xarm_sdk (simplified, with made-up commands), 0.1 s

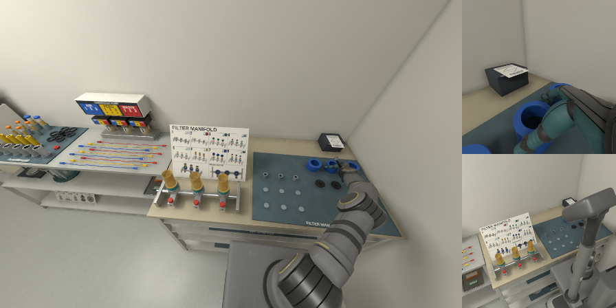R 658 -368 847, 65 27 -71, 39 -92 0, 81, tips 13 -9 104, 18 87 105, 4 88 106. Base. Camera 19 167 1551, 68 8 -73, 11 -99 0
arm.set_servo_cartesian([657.7, -367.7, 847.0, -180.0, -44.9, 22.7])
arm.set_gripper_position(850)
arm.move_thumb(12.6, -8.9, 103.8)
arm.move_index(18.3, 87.0, 104.9)
arm.move_middle(3.5, 87.5, 105.6)
base.move(0.0, 0.0, 0.0)

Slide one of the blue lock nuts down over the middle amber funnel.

arm.set_servo_cartesian([657.8, -367.5, 846.8, -179.9, -44.9, 22.7])
arm.move_thumb(12.6, -5.5, 104.3)
arm.move_index(17.7, 84.1, 105.7)
arm.move_middle(3.5, 85.1, 105.6)
base.move(-0.1, 0.0, 0.0)
